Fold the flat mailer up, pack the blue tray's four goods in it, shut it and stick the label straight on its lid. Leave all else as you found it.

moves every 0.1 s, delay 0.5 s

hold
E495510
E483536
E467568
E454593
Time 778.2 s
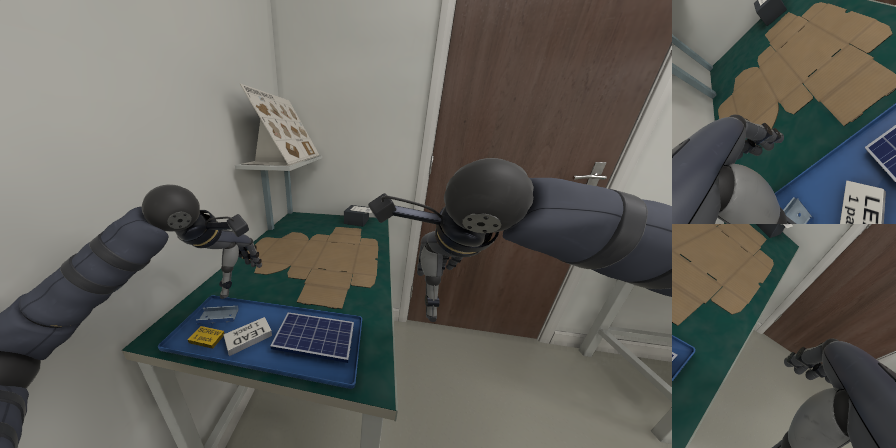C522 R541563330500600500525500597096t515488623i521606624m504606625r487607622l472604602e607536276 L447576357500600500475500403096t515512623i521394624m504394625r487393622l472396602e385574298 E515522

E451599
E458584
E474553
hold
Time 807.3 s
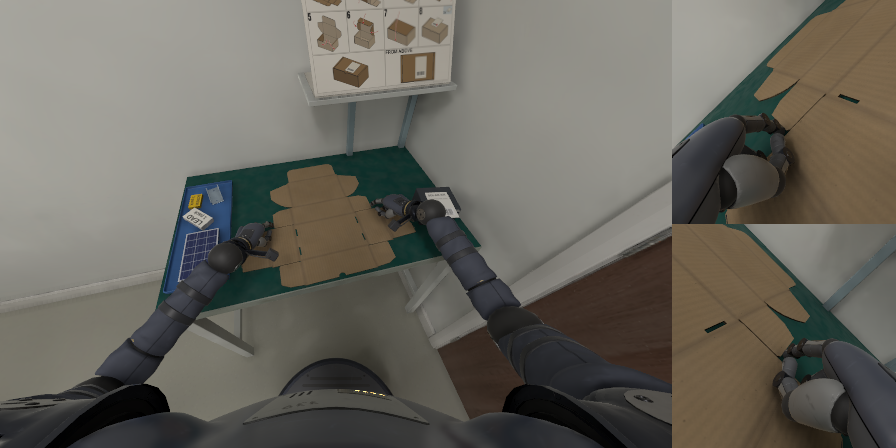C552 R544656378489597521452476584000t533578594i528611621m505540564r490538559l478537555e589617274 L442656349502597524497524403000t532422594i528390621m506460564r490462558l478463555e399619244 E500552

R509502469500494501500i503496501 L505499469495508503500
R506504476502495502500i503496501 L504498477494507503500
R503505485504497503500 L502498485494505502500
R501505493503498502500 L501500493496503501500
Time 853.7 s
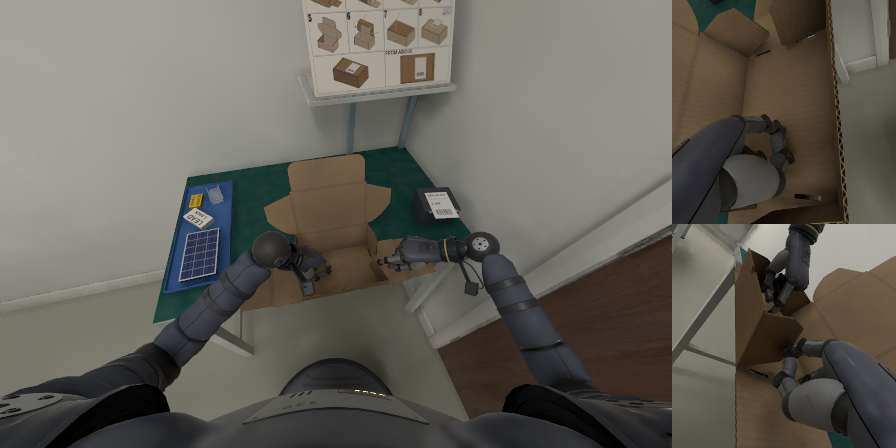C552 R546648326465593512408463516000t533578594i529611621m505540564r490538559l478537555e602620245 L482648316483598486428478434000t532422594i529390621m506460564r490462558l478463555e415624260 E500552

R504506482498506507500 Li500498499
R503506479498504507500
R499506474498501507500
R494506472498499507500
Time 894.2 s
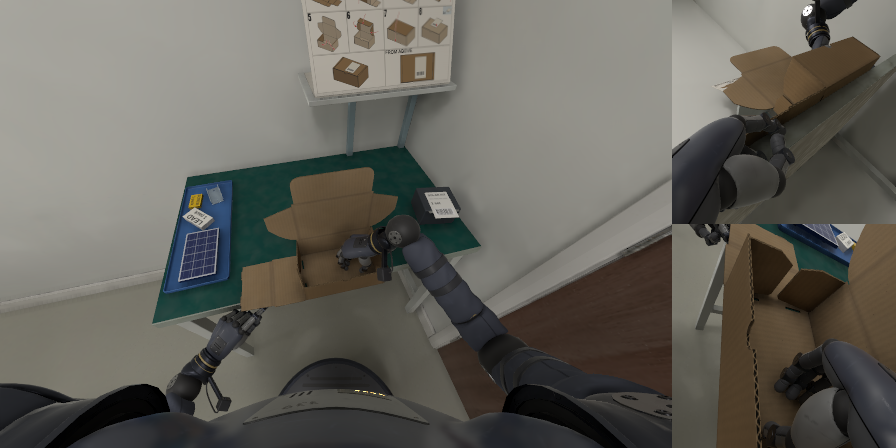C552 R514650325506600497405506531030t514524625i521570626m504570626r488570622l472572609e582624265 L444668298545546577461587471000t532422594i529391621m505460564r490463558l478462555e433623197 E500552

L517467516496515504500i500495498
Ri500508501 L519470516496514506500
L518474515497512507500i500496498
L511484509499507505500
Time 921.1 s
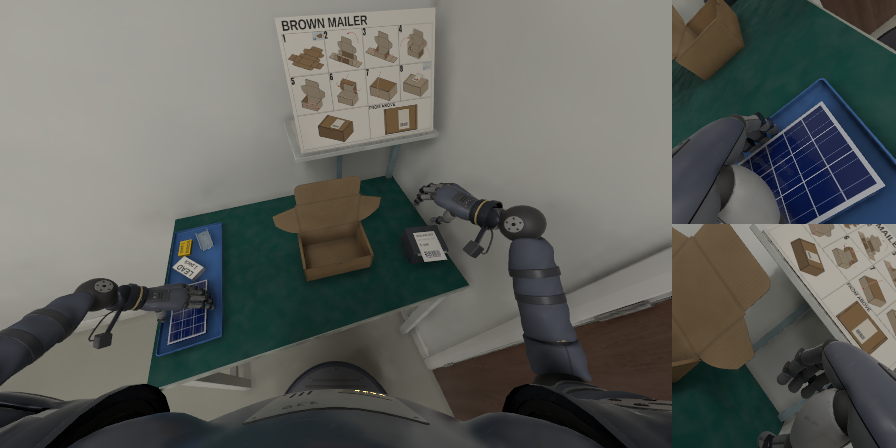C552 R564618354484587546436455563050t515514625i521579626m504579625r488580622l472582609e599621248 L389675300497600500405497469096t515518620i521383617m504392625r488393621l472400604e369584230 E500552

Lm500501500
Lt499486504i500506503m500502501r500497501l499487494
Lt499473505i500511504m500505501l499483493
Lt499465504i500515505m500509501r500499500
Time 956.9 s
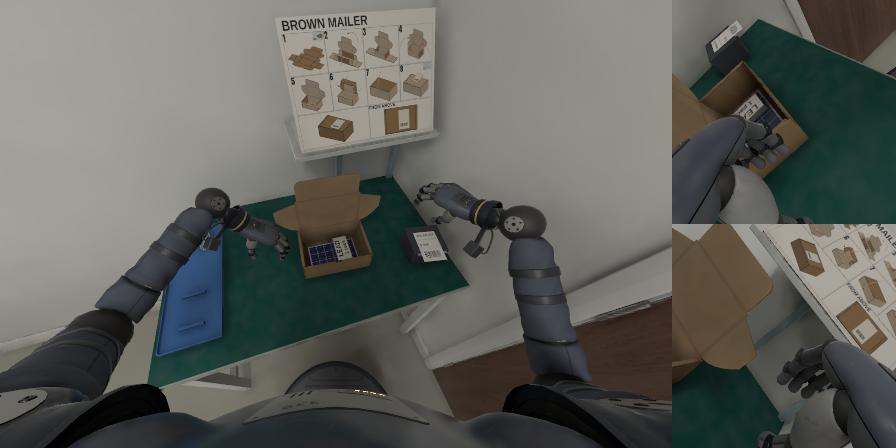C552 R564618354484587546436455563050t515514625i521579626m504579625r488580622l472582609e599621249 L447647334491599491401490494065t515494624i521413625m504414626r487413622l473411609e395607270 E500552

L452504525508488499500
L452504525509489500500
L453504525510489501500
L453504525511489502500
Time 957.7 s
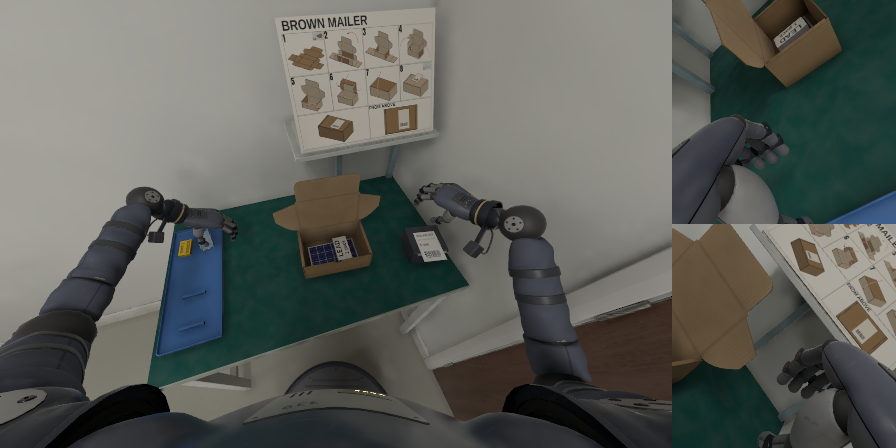C552 R564618354484587546436455563050t515514625i521579626m504579625r488580622l472582609e599621248 L404650351496600500407496463065t515494624i521413625m504414626r487413622l473411609e386600267 E500552

L492501504
L500499501501500501500
L501499500
L501502500t500497500i500503500m500503500r500503500l500503500
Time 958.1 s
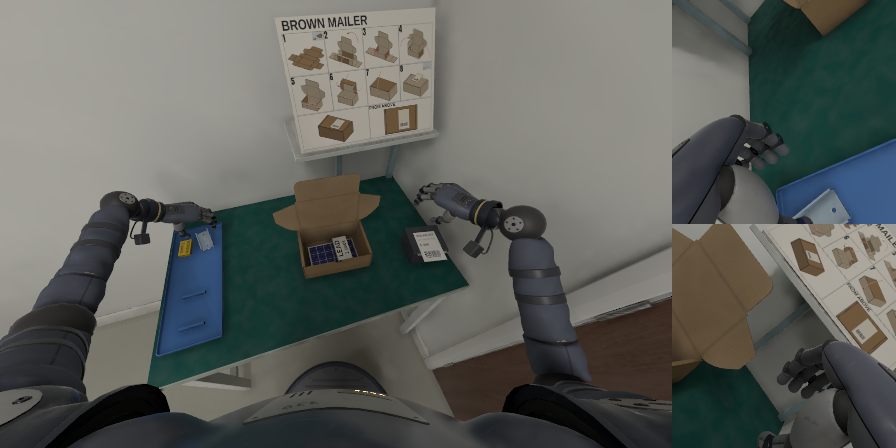C552 R564618354484587546436455563050t515514625i521579626m504579625r488580622l472582609e599621248 L384652362491598516415501448065t515494624i521413625m504414626r487413622l473411609e386599270 E500552

L500514502t500495500i500502500m500501500
L499526504500501499500t500497500i500503500m500502500
L499531505501501499500t500495500i500503500m500502500
L500530505t499500500i500501500m500501500
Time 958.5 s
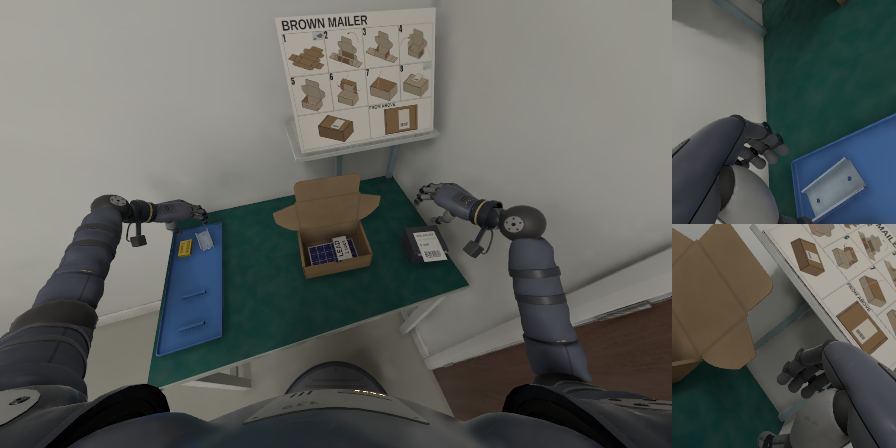C552 R564618354484587546436455563050t515514625i521579626m504579625r488580622l472582609e599621248 L377653365488597522418502443065t515494624i521413625m504414626r487413622l473411609e387598271 E500552

L500526503
L500522501501499501500
L500519500t500501500
L500517500500499502500
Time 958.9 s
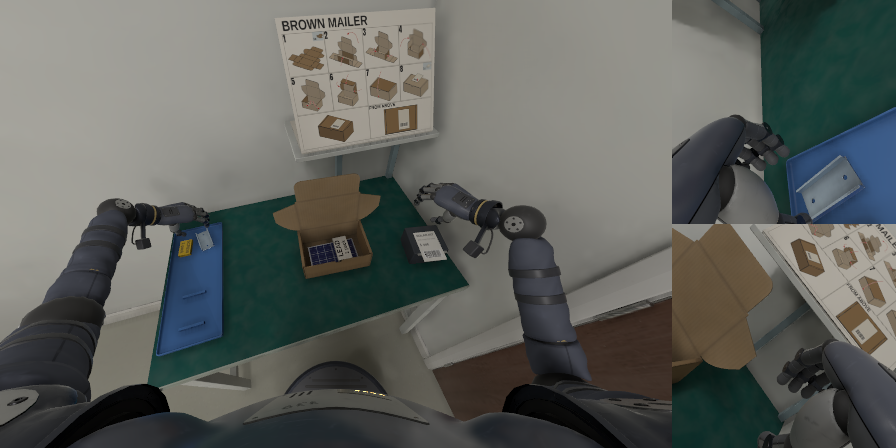C552 R564618354484587546436455563050t515514625i521579626m504579625r488580622l472582609e599621249 L377659366489597522417503444060t516490624i521415625m504415626r487415622l473414609e389599274 E500552

L499510501
hold
hold
L500501499500500500500
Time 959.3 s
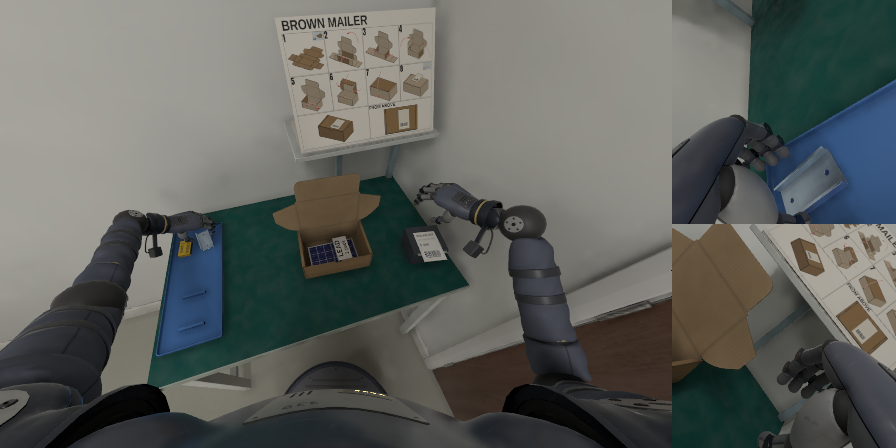C552 R564618354484587546436455563050t515514625i521579626m504579625r488580622l472582609e599621248 L377670368489597523417504444058t515490624i521417625m504416626r487416622l473414609e395599280 E500552

hold
hold
Lt500496500i500504500m500505500r500504500l500504500
Lt500495500i500505500r500505500
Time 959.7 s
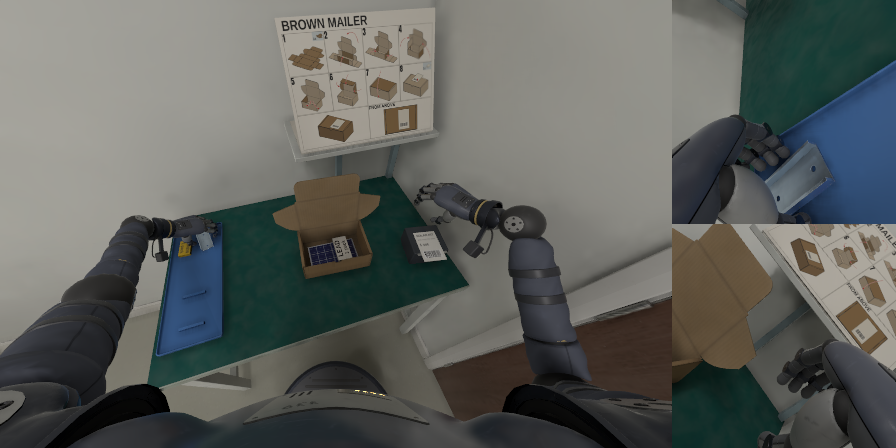C552 R564618354484587546436455563050t515514625i521579626m504579625r488580622l472582609e599621249 L377675368487596524418503443058t515490624i521417625m504416626r487416622l473414609e397599283 E500552

L500501500m500505500r500505500l499504500
Lt500496500i500505500m500506500r500505500l499504500
Lt500496500i500505500m500506500r500505500l500504500
Lm500506500r500505500l500505500
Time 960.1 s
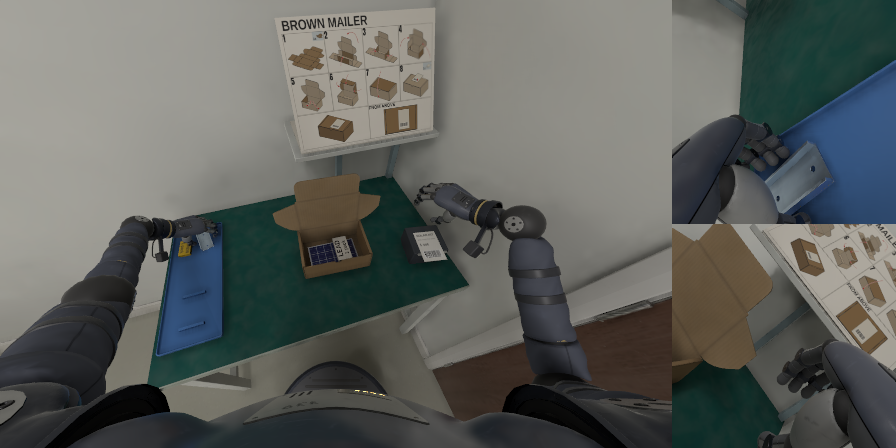C552 R564618354484587546436455563050t515514625i521579626m504579625r488580622l472582609e599621249 L377675368487596524418503443058t515490624i521416625m504416626r487416622l473414609e397599283 E500552

Lt501496500i500505500m500506500r500506500l500505500
Lt501501500i500505500m500501500r500506500l500505500
Li500505500r500506500l500505500
Li501505500m500500499r500506500l500505500
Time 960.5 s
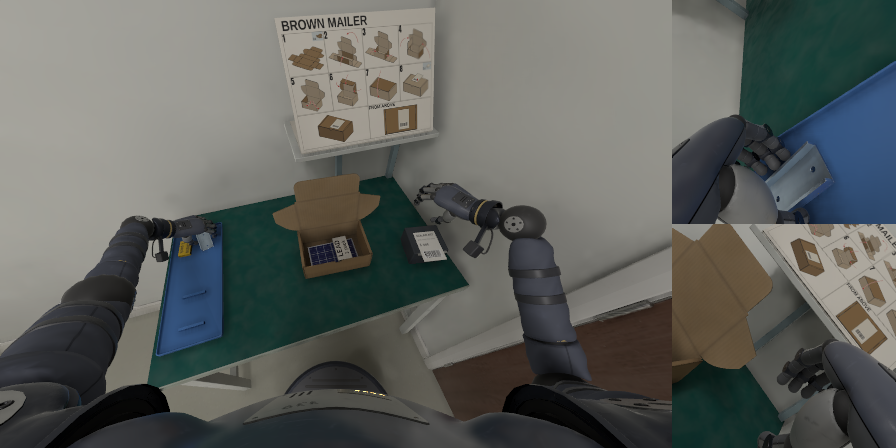C552 R564618354484587546436455563050t515514625i521579626m504579625r488580622l472582609e599621249 L377675368487596524418503443048t514485624i521420625m504423626r487422622l472420609e397599283 E500552

Li501505500r500506500l500505500
Li501506500r500506500l500505500
Li500506500r500501500l500505500
Li500506500l500505500
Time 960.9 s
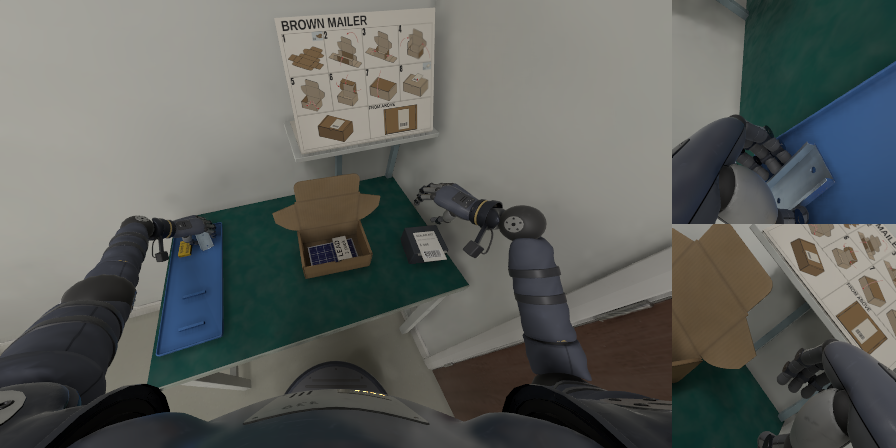C552 R564618354484587546436455563050t515514625i521579626m504579625r488580622l472582609e599621249 L377675368487596524418503443043t515484624i520424625m504427626r488429622l473426609e397599283 E500552

Lt499498500i500502500l500503500
Lt500492499i500504499m500501500l500497500
Lt500486498i500507498m500503499l500496500
Lt501483498i500509498m500504499
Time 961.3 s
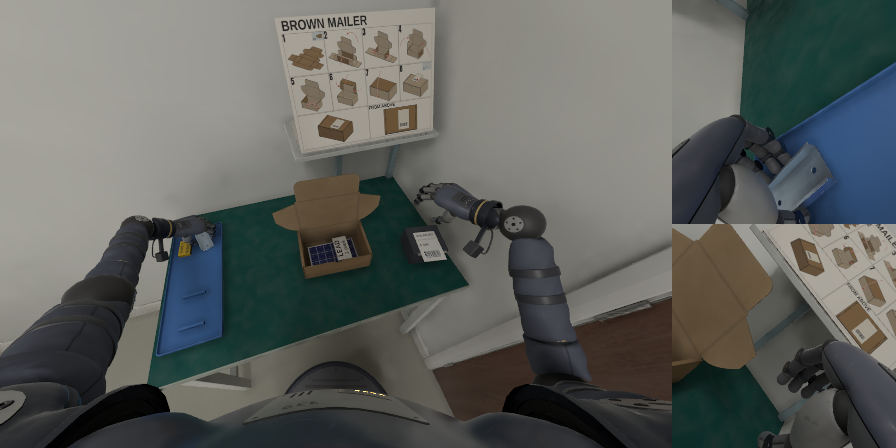C552 R564618354484587546436455563050t515514625i521579626m504579625r488580622l472582609e599621249 L377675368487596524418503443043t516486624i521428626m504427625r487435622l473432609e397599283 E500552

Lt501485498i500510498r500501499
Lt501485498i500512498m500505499r500505498l500501500
Li500511498
Lr500503499
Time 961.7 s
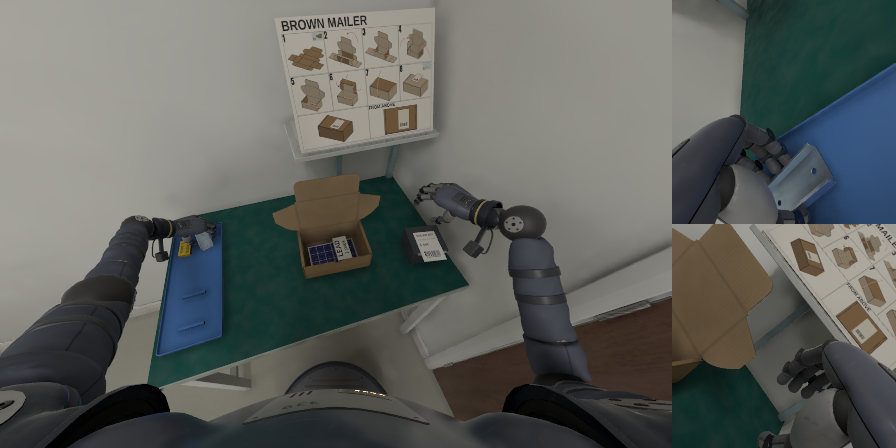C552 R564618354484587546436455563050t515514625i521579626m504579625r488580622l472582609e599621249 L377675368487596524418503443041t515484624i521428626m504428625r487434622l473434609e397599283 E500552

hold
L499501499
L499498500
L499493500500500501500
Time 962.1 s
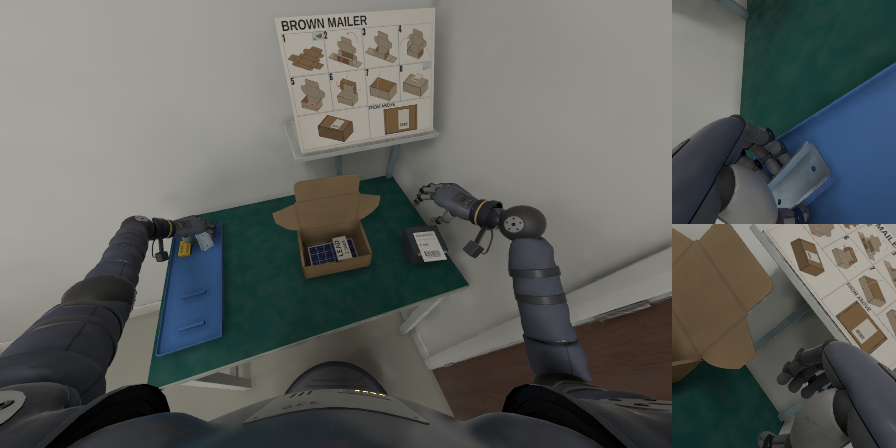C552 R564618354484587546436455563050t515514625i521579626m504579625r488580622l472582609e599621249 L377675368487596524418503443039t516483624i521428626m504429625r487434622l473432609e397599283 E500552

L500485500501499501500t500487498m501503500
L501478499500498501500t499489498i499508498m501502499
L505470498498496499500
L511465496496494497500t500487498i500509498
L522466491492492495500t501485498i500509498
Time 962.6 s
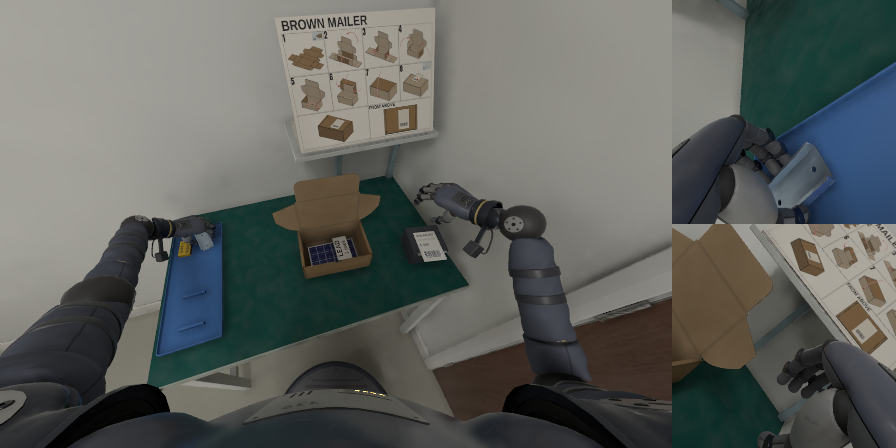C552 R564618354484587546436455563050t515514625i521579626m504579625r488580622l472582609e599621248 L377674368487596523418503443039t516483624i521429626m504429625r487434622l473433609e396599282 E500552

L532469487490490495500t501483498i500510498m500503500
L540474482488488496500t501483497e487498481
L545480479487487497500
L548487477487486499500
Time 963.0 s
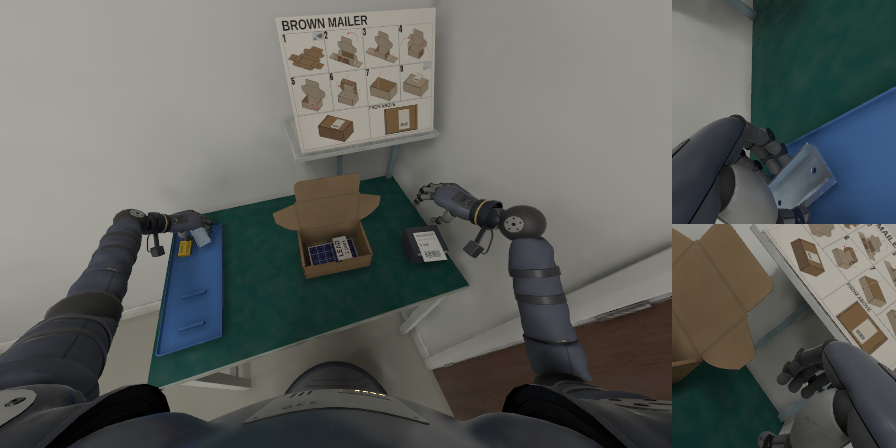C552 R564618354484587546436455563050t515514625i521579626m504579625r488580622l472582609e599621249 L377666368486596522420502440040t515484624i521429626m504429625r487435621l473433609e392601275 E500552

L549493475488485502500
L549497475490484504500
L550499474492484505500
L550499474494483506500
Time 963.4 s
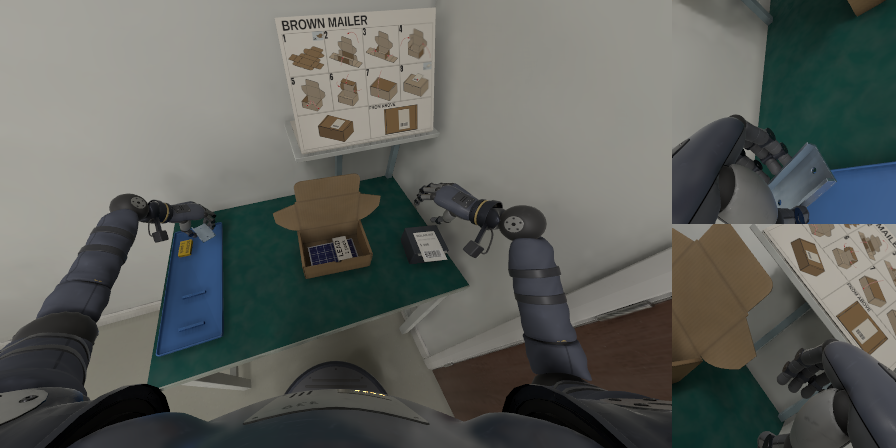C552 R564618354484587546436455563050t515514625i521579626m504579625r488580622l472582609e599621248 L390652362489599507429497430039t515483625i521429626m504429625r487434621l473433609e386601266 E500552

L550499475495483506500
L549499477498483506500
L548499480501482506500
L548499485504483504500
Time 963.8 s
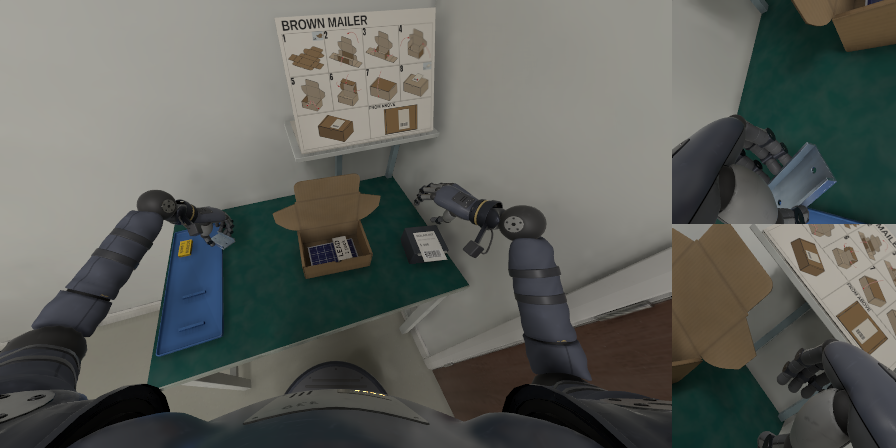C552 R564618354484587546436456563050t515514625i521579626m504579625r488580622l472582609e599621248 L410649350487598487446482418039t515483624i521429626m504429625r487434622l473433609e385602261 E500552

L548499491506485503500
L547500497509488501500
L546500503511490500500
L544501508510491500500
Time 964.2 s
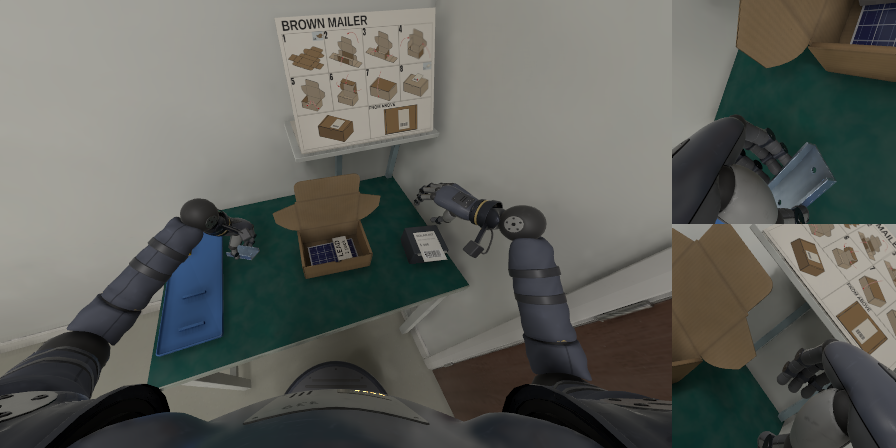C552 R564618354484587546436456563050t515514625i521579626m504579625r488580622l472582609e599621248 L432648339482596477471472409039t515483624i521429626m504429625r487434622l473433609e392609261 E500552

L543501511509492500500
L543501513508493500500
L541501514508494501500
L536501515506493503500t501489498i499508498r501502500
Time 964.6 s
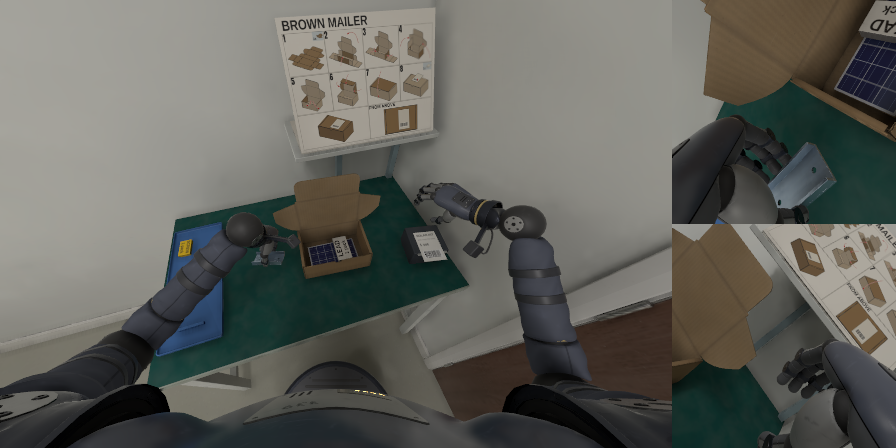C552 R564618354484587546436455563050t515514625i521579626m504579625r488580622l472582609e599621248 L452648335482597482493480402039t515483624i521429626m504429625r487434622l473433609e405618264 E500552

L531502517505492505500
L526502520504492505500t501488498
L521501520503492505500m499503499
L512500513t501487498i500509498
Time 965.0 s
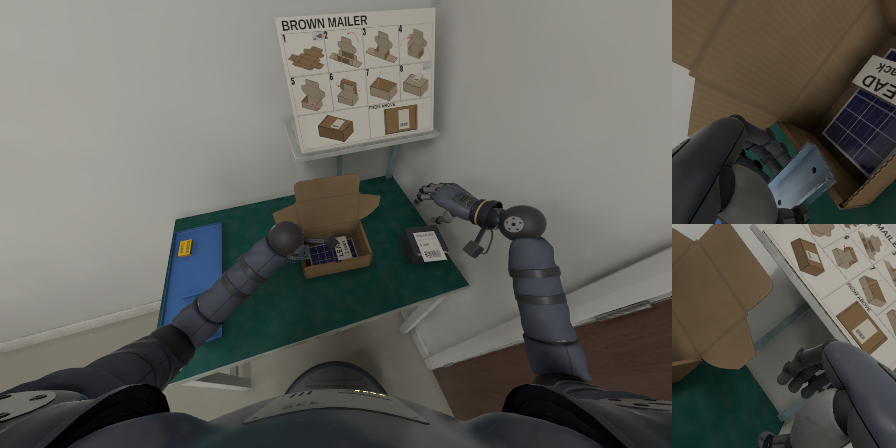C552 R564618354484587546436456563050t515514625i521579626m504579625r488580622l472582609e599621248 L471649340484598493506494400039t515483624i521429626m504429625r487434622l473433609e421623268 E500552

Lt501485498i500510498
L499500500t501487498i500509498
Lt501488499i500508499
hold
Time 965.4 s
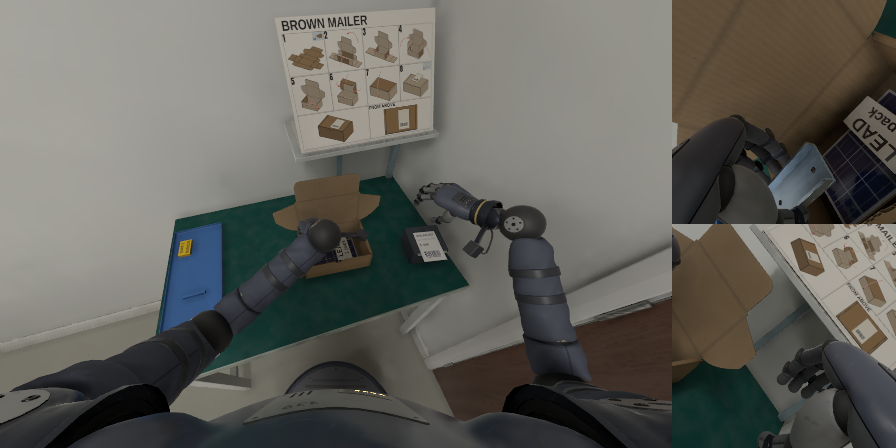C552 R564618354484587546436455563050t515514625i521579626m504579625r488580622l472582609e599621249 L485649348478598499517502402040t515484624i521429626m504429625r488436622l473433609e438623275 E500552

hold
L499513503500499501500
L498526506499498502500
L499532504e502501499
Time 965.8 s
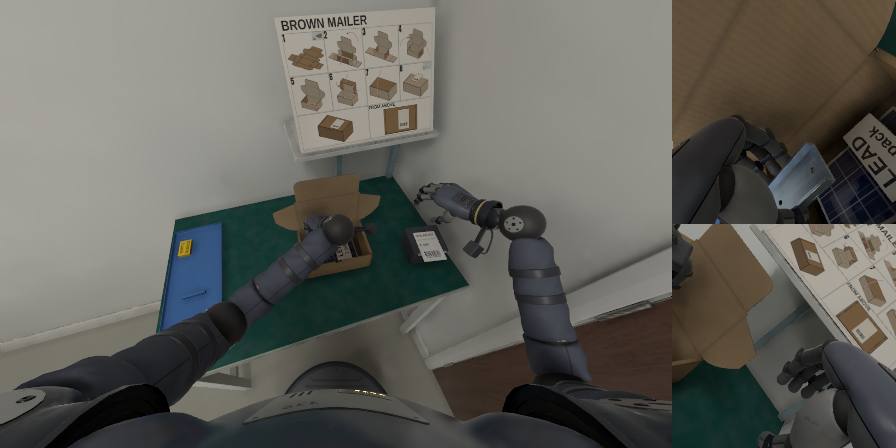C552 R564618354484587546436455563050t515514625i521579626m504579625r488580622l472582609e599621248 L488649351475597499521504402039t515483624i521429626m503429625r488436622l473433609e443622278 E500552

L500532502t501487498i500509498
L499532500t501485498i500510498
L500530499t501484497i500511497m501504498
L500523499
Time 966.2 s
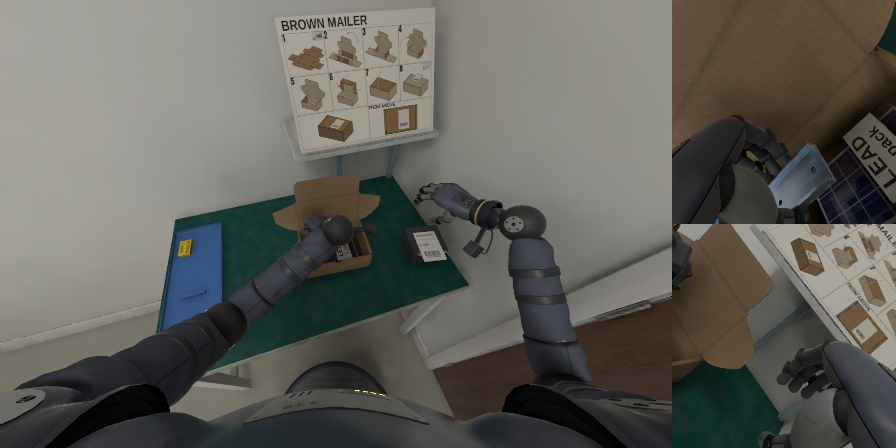C552 R564618354484587546436455563050t515514625i521579626m504579625r488580622l472582609e599621248 L488651352475597499522504402039t516483625i521429626m503429625r488436622l473433609e443622278 E500552

L500515500
L500507500t501486498i499509498m500503499
Lt501487498
Lt501486498
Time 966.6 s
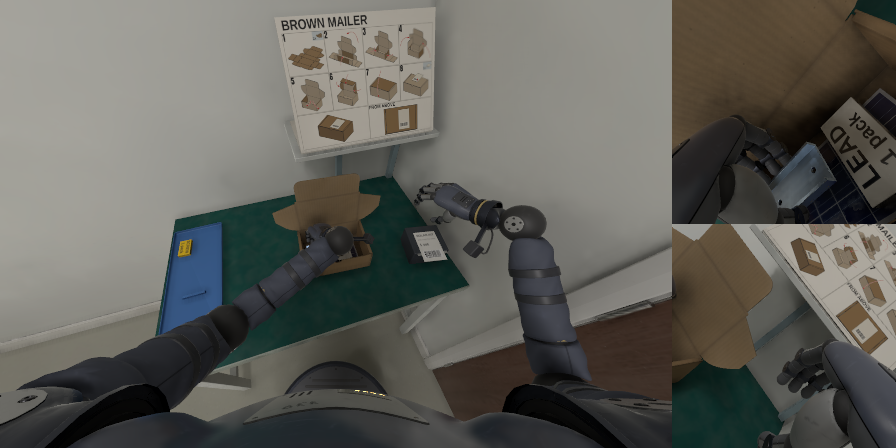C552 R564618354484587546436455563050t515514625i521579626m504579625r488580622l472582609e599621248 L487665353474596497523504403039t516483625i521429626m503429625r488436622l473433609e444623276 E500552

Lt501484498i499510498
Lt501488498i500508498
Lt500496500i500503500m500501500
Lt500501500i500499500m500499500r500499500l500499500
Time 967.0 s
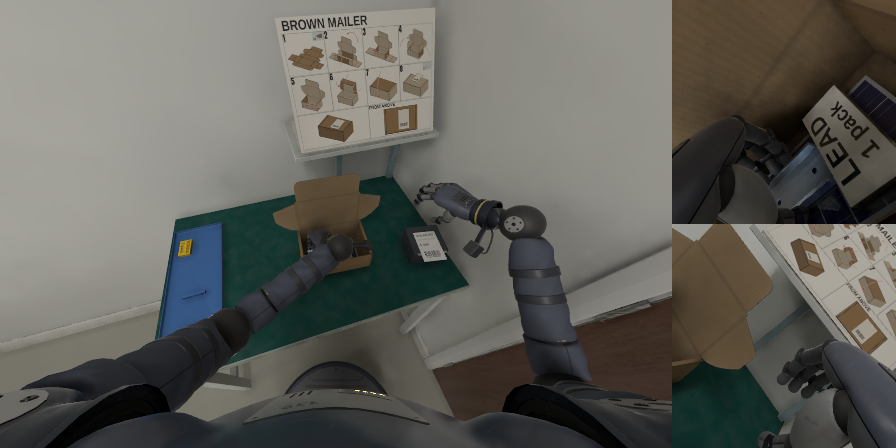C552 R564618354484587546436455563050t515514625i521579626m504579625r488580622l472582609e599621249 L487672353474596498523504403039t515483624i522429626m504429625r488436621l473433609e445623276 E500552

Lt500502500i500498500m500498500r500498500l500497500
Lt500503500i500497500m500496500r500496500l500496500
Lt500505500i500496500m500496500r500495500l500495500
Lt501507500i500492499m500493500r500484501l500486500
Li500492499r500482501
L499503498t501506500r500481501
Li500499500r500490500
Lt501505500r500499500
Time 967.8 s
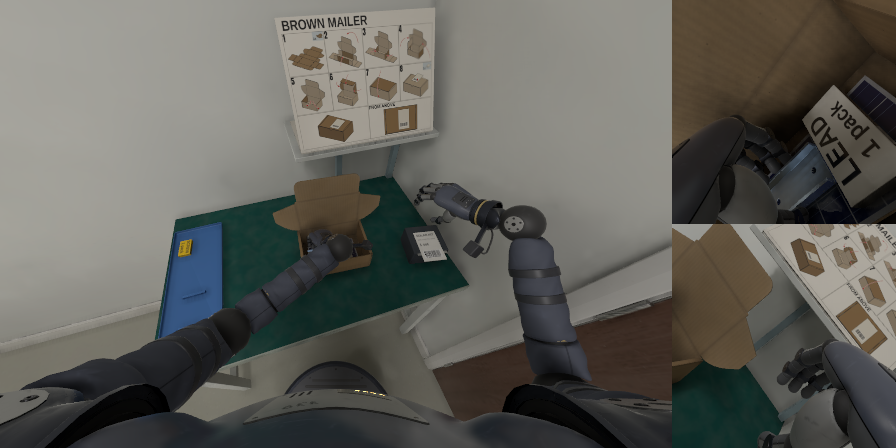C552 R564618354484587546436455563050t515514625i521579626m504579625r488580622l472582609e599621249 L487672353474596498523504403043t515485624i521427626m504426625r488435621l473430609e445623276 E500552

Lr500504500
hold
L500503498r500503500
L500502498t502504500
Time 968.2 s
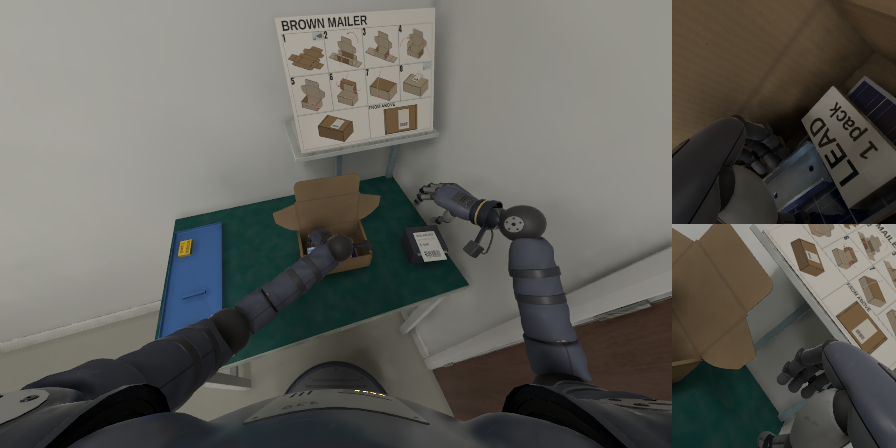C552 R564618354484587546436455563050t515514625i521579626m504579625r488580622l472582609e599621249 L487672353474597498523504403054t514488624i521418625m504420625r488417622l473417609e445623275 E500552

L499497498
L499488498
L499469499501501499500t501498500
L499453499501502497500t499495500e489496506
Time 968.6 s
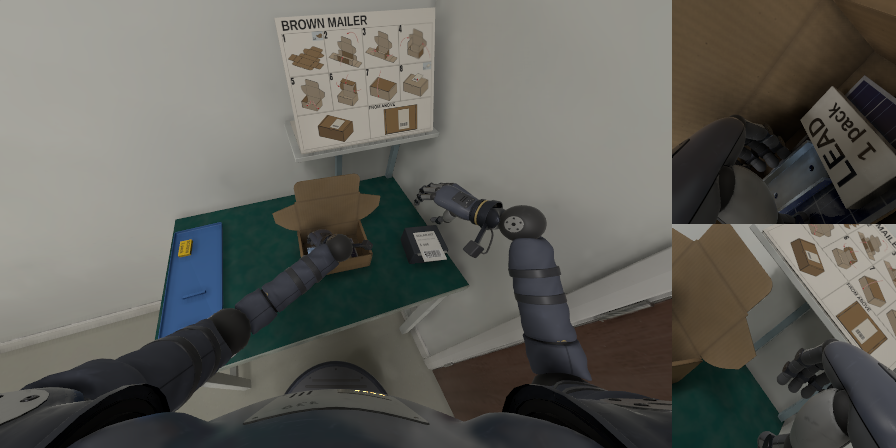C552 R564618354484587546436455563050t515514625i521579626m504579625r488580622l472582609e599621249 L487672353474597498523504403055t514489624i521419625m504420625r488417622l473417609e445623275 E500552

L494449494502504494500e480497502
L487454487502506492500e472501494
L474472477499506492500e464504483
L463488470495506493500e457504476
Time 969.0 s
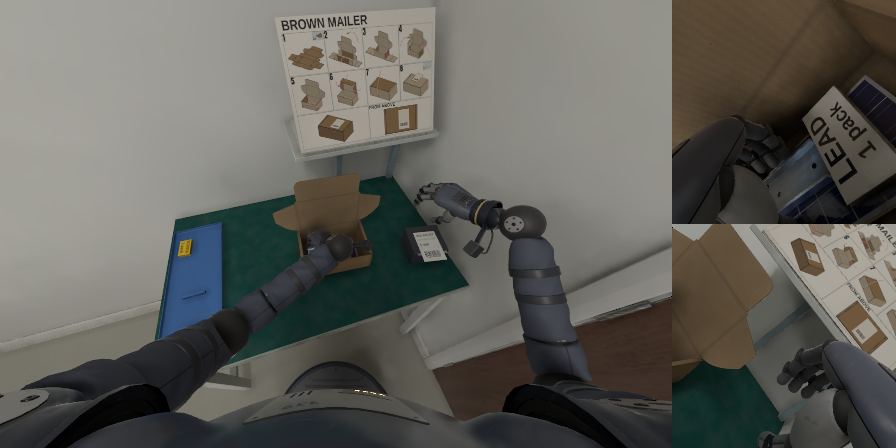C552 R564618354484587546436455563050t515514625i521579626m504579625r488580622l472582609e599621248 L487670352474597497523503403058t516493624i521419625m504419625r488418622l473417609e444623275 E500552

L455497472493505496500
L451499478493504497500
L449499484493502499500
L447500488493501500500
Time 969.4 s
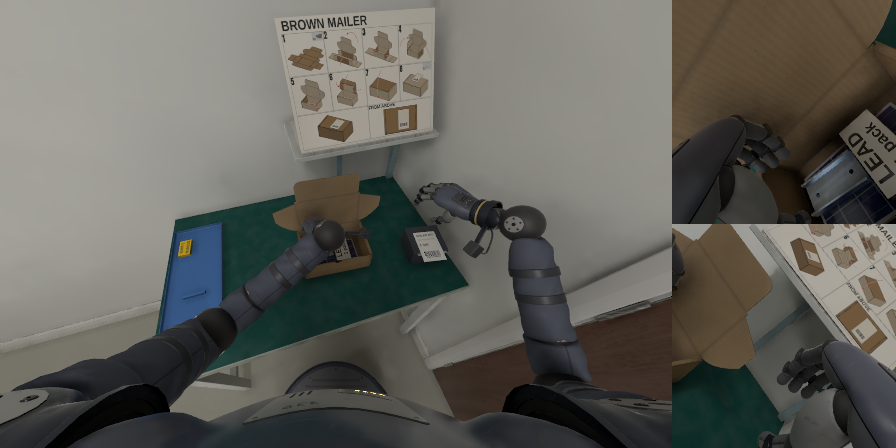C552 R564618354484587546436455563050t515514625i521579626m504579625r488580622l472582609e599621248 L485650349482598501517505402054t515488624i521419625m504419625r488418622l473417609e436623275 E500552

L446501493492499501500
L445501498493498501500
L445502504494497501500e469483493
L446503508495497500500
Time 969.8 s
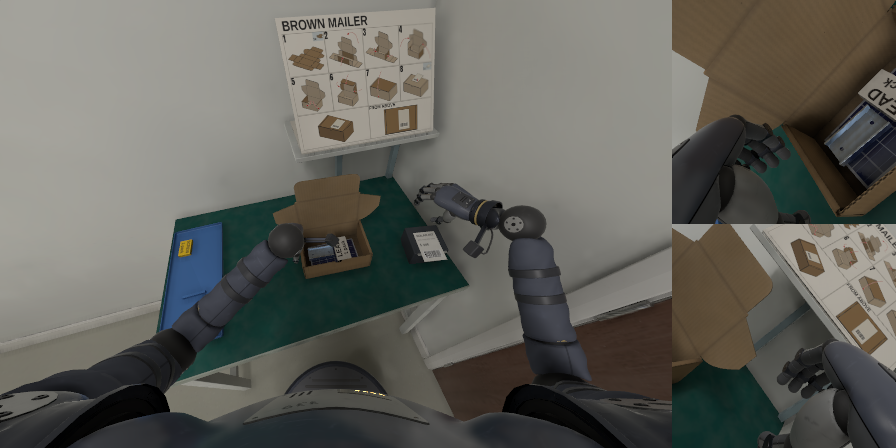C552 R564618354484587546436455563050t515514625i521579626m504579625r488580622l472582609e599621249 L467647338490599495510496401054t515488624i521419625m504419625r488418622l473417609e418624264 E500552

L447503513497496499500
L447503516499496499500
L447503517500496499500
L447504518501496498500
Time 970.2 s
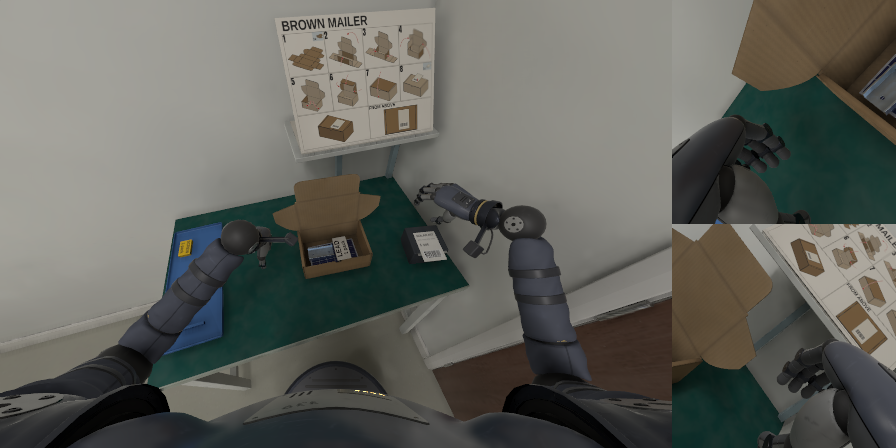C552 R564618354484587546436455563050t515514625i521579626m504579625r488580622l472582609e599621249 L444647334489598484511486402054t515488624i521419625m504419625r488418622l473417609e402618257 E500552

L448504518503496497500
L448503518505497497500
L448504518506496498500
L448504518507496499500
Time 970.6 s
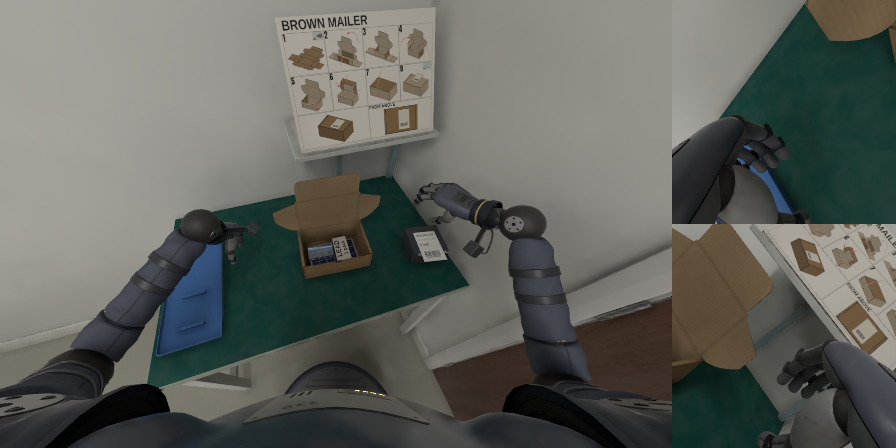C552 R564618354484587546436455563050t515514625i521579626m504579625r488580622l472582609e599621248 L421648339492597479515480403054t515488624i521419625m504419625r488418622l473417609e392611255 E500552

L448504518509496500500
L448503517510495501500
L449503514510495502500
L454502511509496503500
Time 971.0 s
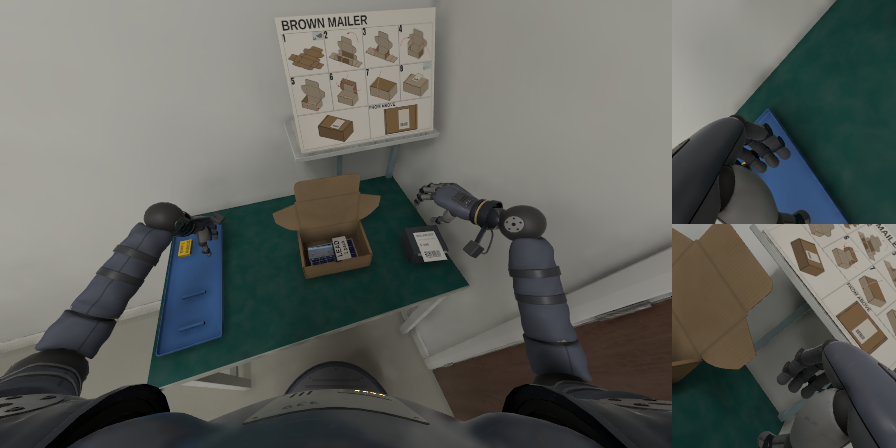C552 R564618354484587546436455563050t515514625i521579626m504579625r488580622l472582609e599621248 L398650347497598482520483403054t515488624i521419625m504419625r488418622l473417609e386606254 E500552

L473502506506497502500
L491501503
hold
hold
